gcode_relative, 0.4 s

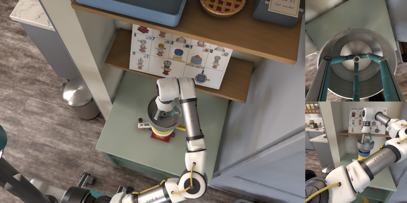R 574 -321 310, 0 0 -100, -82 -57 0, 16, tips 0 -13 197, 14 8 199, -11 8 198. Base. Camera 171 -391 1474, 36 11 -93, 30 -96 0

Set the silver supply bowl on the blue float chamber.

G91 G1 X-0.1 Y2.7 Z-10.2 A-2.4 B0.6 C0.0 S29.1
